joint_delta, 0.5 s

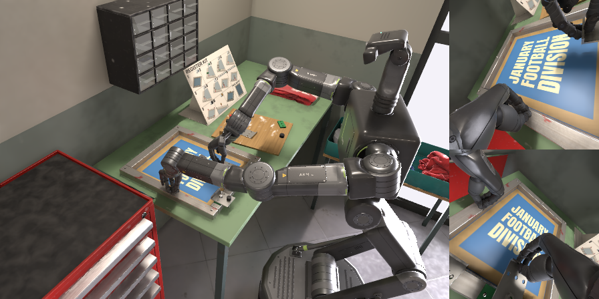R joints 97 19 -109 91 68 -74 97, 512 -50 88, -20 6 -98, 93 -31 -21, 0, tips 15 39 125, 24 53 125, 6 54 125, -10 43 56, -22 42 50. L joints 77 6 -68 26 85 -64 -48, 653 94 40, -7 15 -99, -49 86 16, 0, tips 12 -44 123, 21 -44 123, 5 -49 124, -12 -51 122, -28 -88 110. Torso joints 289. Base. Camera 336 986 975, 12 -78 -61, -98 -19 5

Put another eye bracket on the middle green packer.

R489478502478496499509500t501514495i499494498m500495498r500499500l501500500 L489493501476502506481501t509462476i498518489m500510495r500500500l500501500 T499 B500500500
